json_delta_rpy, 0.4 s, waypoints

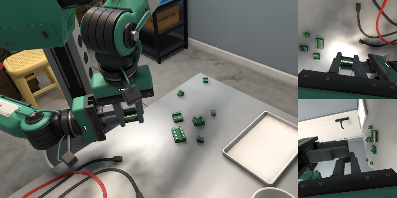R 552 423 112, -19 98 1, -1 0 -100, 14. L 581 427 117, -4 -1 -100, 16 -99 0, 30. Camera 939 515 473, -76 -9 -64, -2 99 -12

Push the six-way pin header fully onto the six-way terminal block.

{"right": {"position": {"x": -0.4, "y": -0.3, "z": 0.1}, "grip": 0.27}, "left": {"position": {"x": 0.3, "y": 0.5, "z": 0.0}, "rotation": {"roll": 0.0, "pitch": -0.1, "yaw": 0.1}, "grip": 0.00}}
